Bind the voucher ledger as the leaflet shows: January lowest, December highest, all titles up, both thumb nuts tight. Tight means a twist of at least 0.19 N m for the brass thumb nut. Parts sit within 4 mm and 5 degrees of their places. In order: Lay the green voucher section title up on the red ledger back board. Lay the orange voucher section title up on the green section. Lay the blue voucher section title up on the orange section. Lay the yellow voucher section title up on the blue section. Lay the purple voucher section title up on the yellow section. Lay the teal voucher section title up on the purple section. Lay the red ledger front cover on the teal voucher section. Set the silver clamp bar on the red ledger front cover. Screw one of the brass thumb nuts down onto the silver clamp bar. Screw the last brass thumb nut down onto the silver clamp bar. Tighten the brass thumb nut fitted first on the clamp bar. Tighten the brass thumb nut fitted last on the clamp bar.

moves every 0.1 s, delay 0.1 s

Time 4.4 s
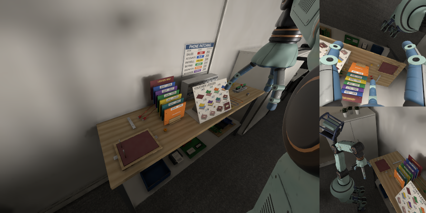C535 R582544328501600501408501460142t500418647i571541647m429541647e544516258

hold
R500498500
R500492500e500493500
R500485500e501485499
R500479501e501480500
R500475501e502480501
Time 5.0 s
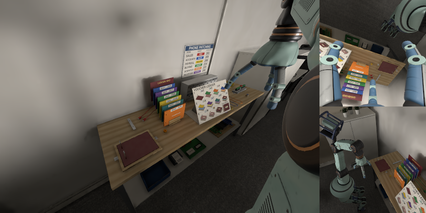C535 R582543329501600501408501460142t500418647i571541647m429541647e544516259

R500474500e502479501
R500478500e501478499
R500480500e500478499
R500479500e500477498
R500478500501500500500e500476498
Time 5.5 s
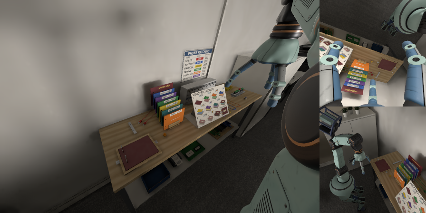C535 R582542329501600501408501460142t500418647i571541647m429541647e545515260

R499479501e500476498
R499481500e500476498
R500481500e501476498
R500483500e501476497
R500490501499500500500e500478496
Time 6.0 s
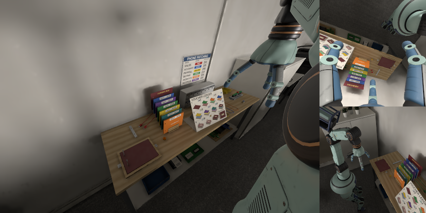C535 R581543330500600502408501460142t500418647i571541647m429541647e544515259

hold
hold
hold
hold
hold
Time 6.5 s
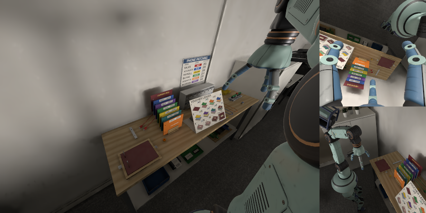C535 R581545330500600501408501460142t500418647i571541647m429541647e544514259

hold
B501502501
B503507502
B505512504
B507516506
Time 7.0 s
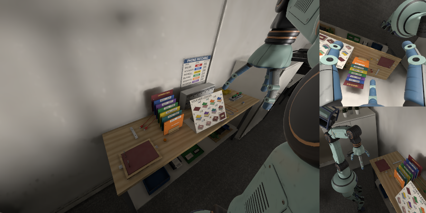C535 R581545330500600501408501460142t500418647i571541647m429541647e543514259

B508520507
B509524508
B511527510
B512530511
B513533512
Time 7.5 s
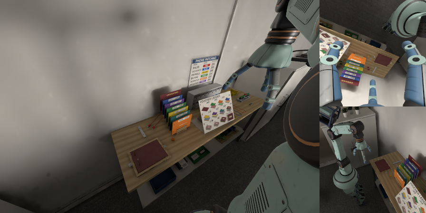C535 R581545330500600501408501460142t500418647i571541647m429541647e544514259

B514535512
B514536513
B514537513
B515537513
B515536513
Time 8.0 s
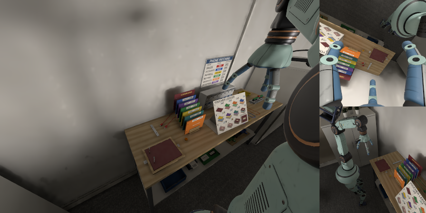C535 R581545330500600501408501460142t500418647i571541647m429541647e544514259

B514535513
B513534512
B512531511
B512530510
B511527510
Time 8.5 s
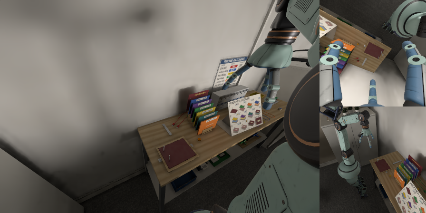C535 R581545330500600501408501460142t500418647i571541647m429541647e544514259

B509523508
B507518506
B506514505
B504510504
B502506502
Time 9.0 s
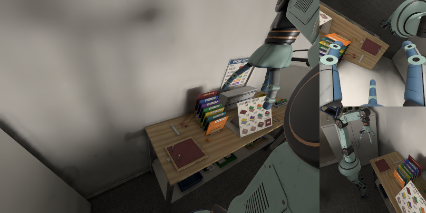C535 R581545330501600501408501460142t500418647i571541647m429541647e544514259

hold
hold
hold
hold
hold
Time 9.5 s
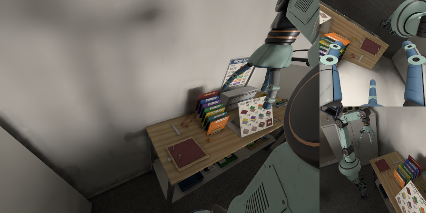C535 R581545330500600501408501460142t500418647i571541647m429541647e544514259

hold
hold
hold
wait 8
R498508508503504499500t500504500i496498500m504498500
R497516516507508499500t500512500i490494500m510494500
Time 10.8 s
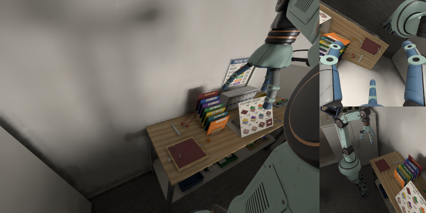C535 R581547332501600503407502462142t500419647i570540647m430540647e544514258

R495522522509510499500i490494500m510494500
R494525526511512498500t500510499i491495499m509495499
R494526528512513497500t500506500i491495500m509495500
R494527529513514498500t500505500i490495500m510495500
R494527528513514498500t500505500i490494500m510494500
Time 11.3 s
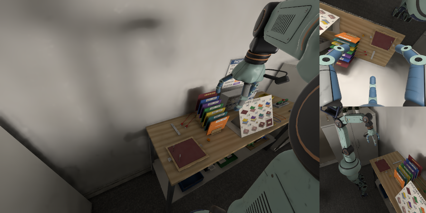C535 R578560347507597521402510485111t500434647i554531647m446531647e542514255

R494528528513514498500t500507500i490494500m510494500
R494527528512513498500t500508500i490494500m510494500
R494527528512513497500t500508500i490494500m510494500
R494528529512514497500t500508500i490494500m510494500
R494528529513514497500t500508500i490494500m510494500
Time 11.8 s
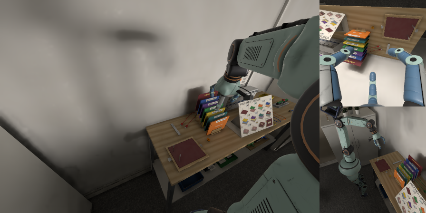C535 R575575363519590539402515514080t500446647i539523647m461522647e543514255

R494528529513513498500t500509500i489494500m511494500
R494528529513513498500t500511500i489494500m511494500
R494528529512514497500t500512500i489494500m511494500
R493528529512514497500t500512500i489494500m511494500
R493528529513513498500t500512500i489494500m511494500
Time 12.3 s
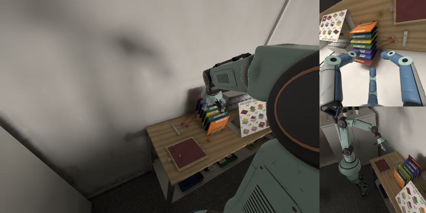C535 R572590379534579551410513542045t500462647i523514647m476514647e544515265

R493529529513513498500t500512500i495497500m505497500
R494529530513513497500t500513500i496497500m504497500
R494528530512513497500i499499499m501499499
R493528530512513498500t500507497i488493494m512493494
R493527529513513497500t500504500i499499500m501499500
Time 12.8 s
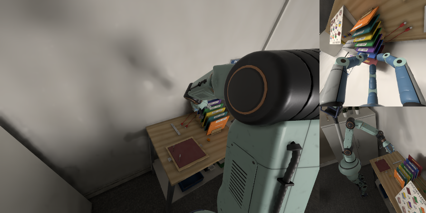C535 R569605395551565556423504564021t500479646i515509646m485509646e542521286

R493528530513513497500t500508497i491495496m509495496
R495528530513513497500t500515493i484491490m516491490
R501529530512512498500t500500501i504502502m496502502
R508529530510510498500
R521525525507507498500
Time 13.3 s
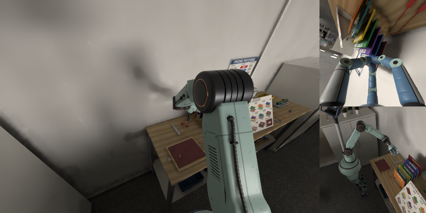C535 R569620412566551555440491580011t500485645i511506645m488506645e536536310

R530521520
R529515514
R523510509t500499500
R513505505500500500500
R505501501
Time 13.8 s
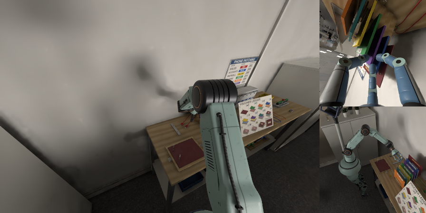C535 R581628419568549555443489581020t500482647i516509647m484509647e541543318

hold
hold
hold
R508501502
R515502503501499500500
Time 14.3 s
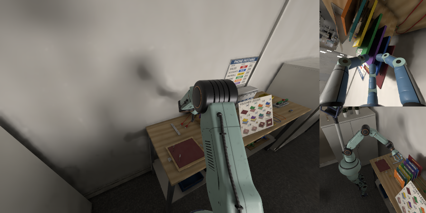C535 R583628420568549555443489581020t500481646i516509647m484509647e542543319

R517503504
R516504505501500501500
R514505506
R512505506
R512505505
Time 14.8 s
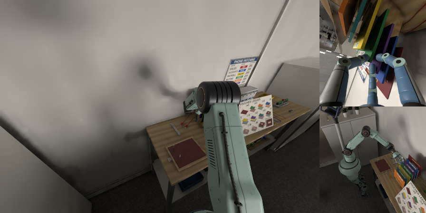C535 R591630422567549556443487581020t500481647i516509647m484509647e546545321

R511505505
R506503503
hold
hold
R501500500t500505500i495498500m505498500
R502500501
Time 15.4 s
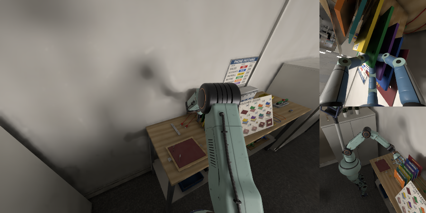C535 R594632424567549556442487581019t500482647i515508647m485508647e548547322

R502500501t500505500i495497500m505497500
Rt500499500i495497500m505497500
Ri495497499m505496499
Ri494496499m506496499
Rt500501500i494496499m506496499
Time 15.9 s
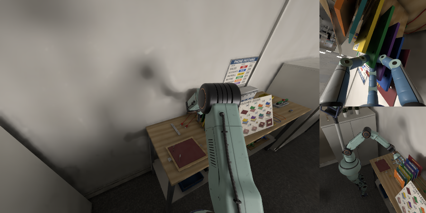C535 R595632424567549556442487581009t500483647i509505647m491505647e548547322

hold
Rt500513494i486491490m515491490
R500499500t500524486i473484476m527484476
R500492500498500504500t500532478i465479462m535479462
R499483499496500509500i466480464m534480464
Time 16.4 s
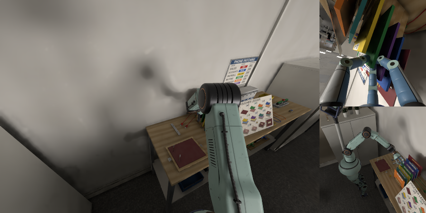C535 R595630424566551555443487581002t500485646i505503646m495503646e548546321

R496476498494500513500
R494473497493499516500t500530480
R493472497493499517500
R493473497492500517500
R491477497492500517500
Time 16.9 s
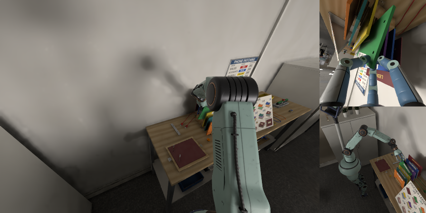C535 R591617422549574547447482583001t500486645i505504646m495504646e551538314

R490479497492499517500
R489480496492499517500
R486481494492500517500
R478480491491500516500
R470480488491500514500
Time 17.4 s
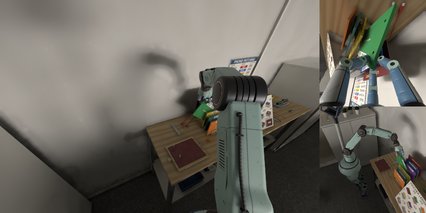C535 R583606419523591534453480586001t500486645i505504646m495504646e554538313

R462482484493500511500
R457485481494501509500
R454488479493501507500
R454491479492500505500
R457496477490499503500
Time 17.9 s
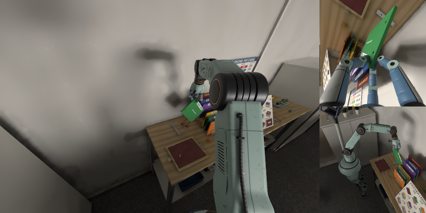C535 R559599408508597522456483588001t500486645i505503645m495503646e548534309

R461500475488497501500
R469504476486493499500
R476506479486490497500
R482507482486489495500
R486507484487488494500
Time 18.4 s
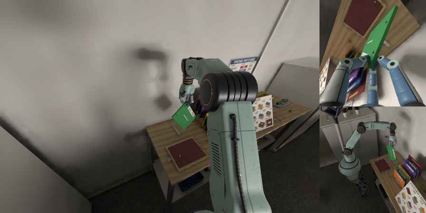C535 R543601396510599501444505583001t500486646i505503645m495503646e541535310

R487507486488488493500
R488508487489488492500
R489508487489487492500
R490508488490488491500
R490508489490488490500
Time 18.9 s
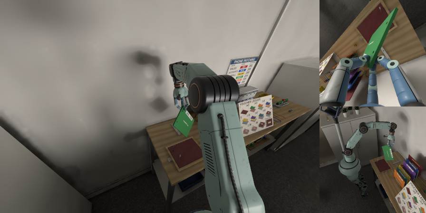C535 R537605388527595485429530564001t500485646i505503645m495503645e535539313

R490509489490488490500
R490510488491489490500
R490510488491489489500
R489510489491490488500
R488512489491490487500
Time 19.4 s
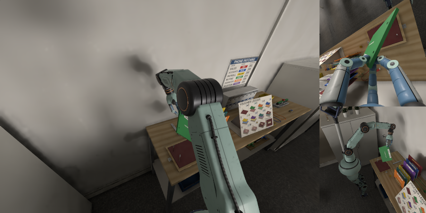C535 R532610382549584477426554541001t500485646i505503645m495503645e526542315

R488514490492490486500
R489515490493491486500
R489516489493491485500
R489516490493491485500
R489518490494492485500
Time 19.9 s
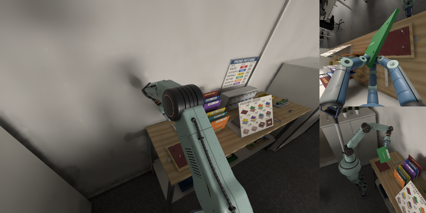C535 R527618376573564478439577519001t500485646i505503645m495503645e515549317

R490520490494492485500
R491522490494492484500t500531479
R491522492496492485500
R495513495498495491500
R499504498499499497500
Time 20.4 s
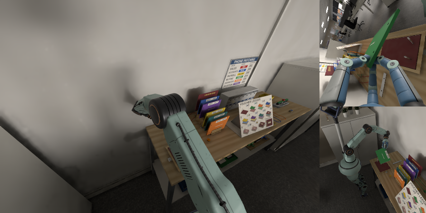C535 R523628372589542485458591506001t500485646i505503645m495503645e506557319

hold
hold
R497512497498497492500
R495525495497495485500
R494532495497494482500
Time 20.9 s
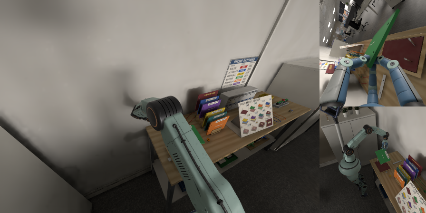C535 R522633371594532487468595502001t500485646i505503645m495503645e502564321

R496534496497495482500
R499541497498496483500
R501543499499497485500
R501537499499499488500
R501525499499499492500
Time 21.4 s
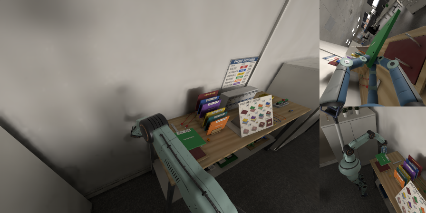C535 R521653370600504492496600498001t500485646i504503645m495503645e494589326

R501514499
R500505500500500498500
R500501500500500499500
hold
hold
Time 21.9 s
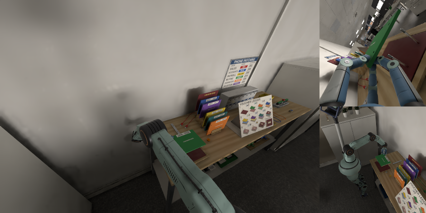C535 R521657370600500493499600497001t500485646i504503645m495503645e493594327

R503505497500501500500
R505512495
R505514495500501501500
R505512495
R503507496
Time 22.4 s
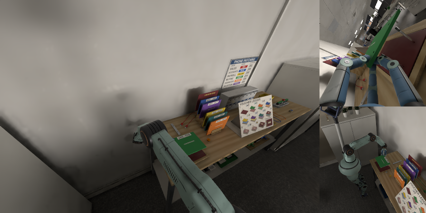C535 R523663368600502491498600497001t500485646i504503645m495503645e494596328

hold
hold
hold
R500500500
R501501500
R501502500501500500500
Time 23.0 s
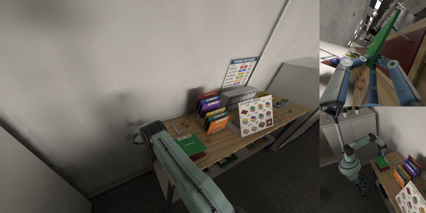C535 R524664368600502491498600497001t500485646i504503645m495503645e494597328

R500503500
R500504500500500499500
R500505500
R500504500
R500505500
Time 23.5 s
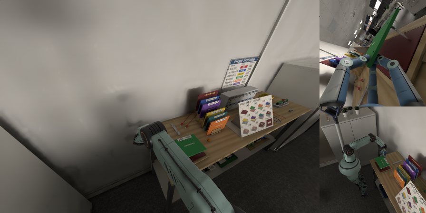C535 R524666368600502491497600498001t500485646i505503645m495503645e494599328

R500505500
R501504500
R501503500
hold
hold
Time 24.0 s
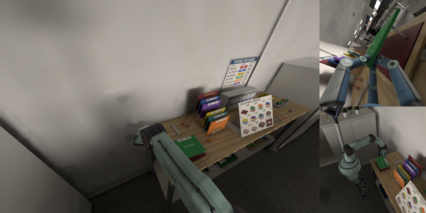C535 R524668368600502491498600498001t500485646i505503645m495503645e494601328

hold
R500504500
R500508500
R500510500
R500510500499500500500
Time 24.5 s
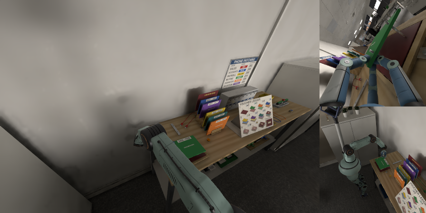C535 R524670368600502491497600498001t500485646i505503645m495503645e493603328

R500511500500500502500
R500510500501500505500
R500509500501500510500
R500508500501500512500
R500506500501500510500
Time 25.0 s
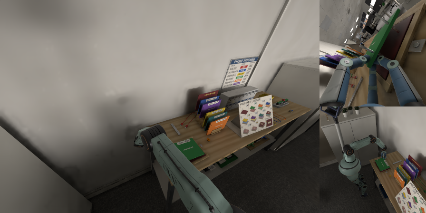C535 R523676368599514491486599499001t500485646i505503645m495503645e494601328

R500505500500500508500
R500502500500500505500
hold
R500500500t500530480
hold
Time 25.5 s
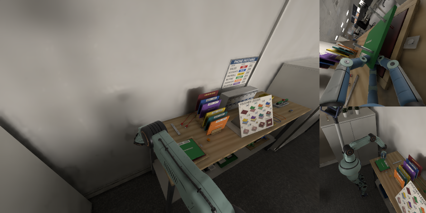C535 R523678368597523491477597499001t500486646i505503645m495503646e494598328

Rt500524486i473484476m527484476
Rt500508496i490494493m510494493
Rt500499500i501500500m499500500
R498500501500500501500t500497500i502501500m498501500
R496500502500499502500t500495500i504502500m496502500
R489499504500497503500t500494500i508504500m490505500
R482498506500495505500t500495500i508504500m489506500
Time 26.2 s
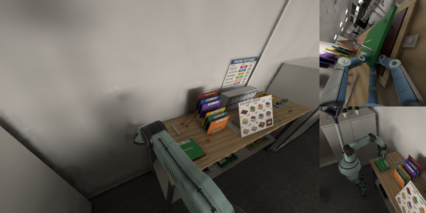C535 R521678369596526493474597499012t500480646i510506646m491506646e493597328

R477494507500493507500t500500501m489506500
R477486507500492508500t500504500i504501500m495503500
R483469505500490510500t500504500m500500501
R493455502500490511500i501500501
R499448501501490511500
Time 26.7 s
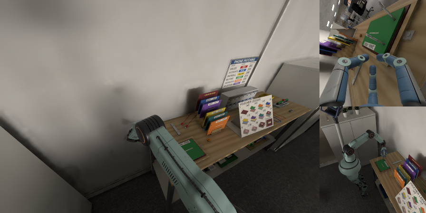C535 R512666372591541509459591494023t500481646i517509646m482510647e492577321

R504450502503492511500i499500500
R512462504508496510500
R521476507512501510500
R526486508514504509500
R527492508515505507500
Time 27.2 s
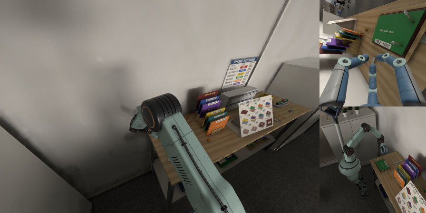C535 R520648375581555522443582506021t500482646i516510647m483510647e504552313

R527495507515506506500
R527495507515506507500
R528495507516506507500
R527495507516505507500
R527495507515505507500
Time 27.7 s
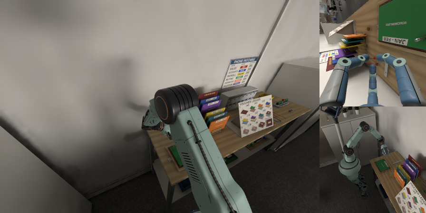C535 R535646379576558531435567535021t500482646i516510647m483510647e514544311

R527495507515506507500
R528495508516506507500
R528495508516505507500
R527495507515505507500
R527495507515506507500
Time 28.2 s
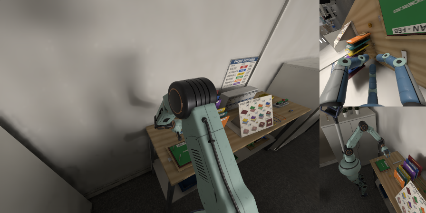C535 R550643384572557540432544559021t500482646i516510647m483510647e523539310

R528495507516506507500
R528496507516505507500
R527496507515505507500
R527495507515505507500
R527495508516505507500
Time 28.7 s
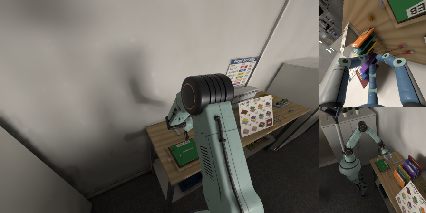C535 R565640388569554549435514575021t500482646i516510647m483510647e532536309

R528496508516506507500
R531499509514505506500
R536503512513504506500
R539509514509503504500
R536513515
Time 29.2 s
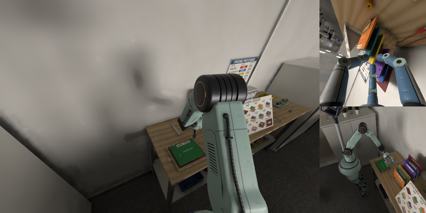C535 R583641394567549555442488581021t500482646i516510647m483510647e541538313

R529513513
R521510509
R512505505
R505502502
R501500501
